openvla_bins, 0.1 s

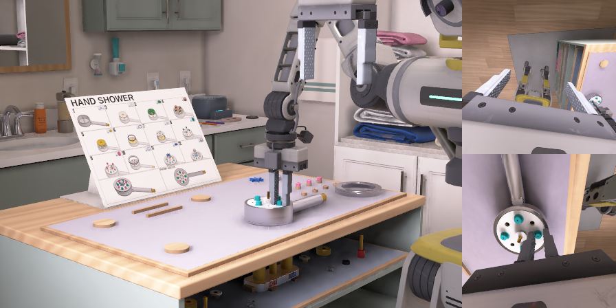R 110 102 1581, 0 98 18, 84 10 -54, 18. L 145 -113 994, 0 98 18, -54 -15 83, 110. Base. Camera 442, 0 -98 -18

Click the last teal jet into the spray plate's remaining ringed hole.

128 122 128 128 128 128 41 128 128 128 128 128 128 255 128 128 128
